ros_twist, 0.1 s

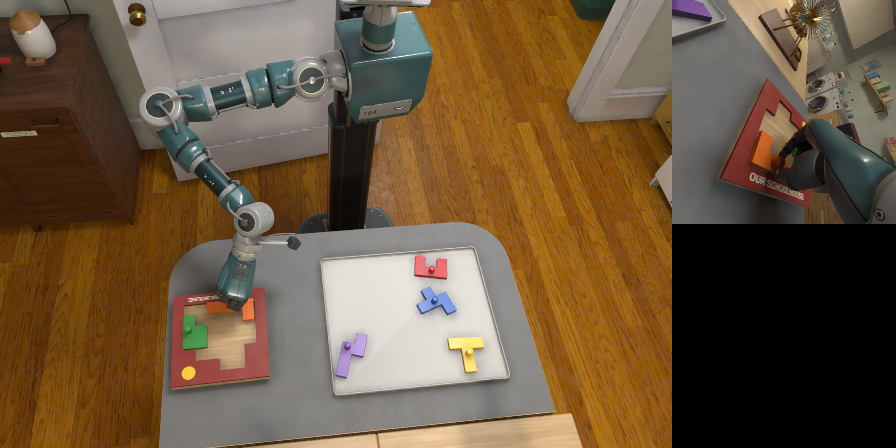R 450 -431 56, -5 -31 -95, 96 -29 5, 2, tips 15 36 125, 16 62 126, 7 44 68, -10 41 60, -22 40 55. Base. Camera 1024 -353 1260, -51 14 -85, 23 97 3

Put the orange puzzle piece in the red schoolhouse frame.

twist: {linear: {x: -0.005, y: 0.001, z: -0.010}, angular: {x: 0.00, y: 0.00, z: 0.00}}
gripper: {position: 0.001}
thumb: {thumb_x: 0.000, thumb_y: 0.000, thumb_z: 0.000}
index: {index_x: 0.000, index_y: 0.000, index_z: 0.000}
middle: {middle_x: 0.000, middle_y: 0.000, middle_z: 0.000}
ring: {ring_x: 0.000, ring_y: 0.000, ring_z: 0.000}
little: {little_x: 0.000, little_y: 0.000, little_z: 0.000}
cmd_vel: {linear: {x: 0.000, y: 0.000}, angular: {z: 0.00}}
